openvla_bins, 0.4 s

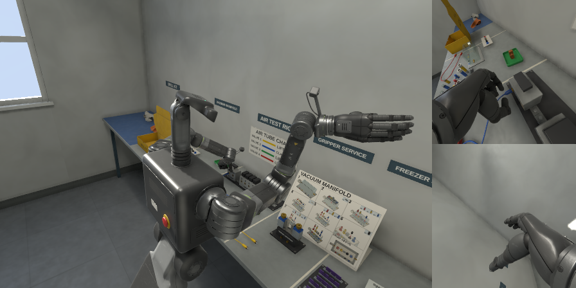R 473 -71 661, 99 -11 6, 9 21 -97, 96, tips 15 -12 123, 21 106 124, 4 106 125, -13 107 122, -28 104 102. L 86 177 1635, 23 80 55, 53 36 -77, 8, tips 16 -31 106, 18 -64 107, 7 -43 71, -10 -40 61, -22 -40 56. Base. Camera 924, 3 -91 -41

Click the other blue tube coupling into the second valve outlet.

128 128 128 128 128 128 255 128 128 128 128 128 128 128 128 128 128 128 128 128 128 128 139 137 87 126 177 155 20 129 128 128 128 129 128 128 128 128 128 127 131 127 128 130 128 128 128
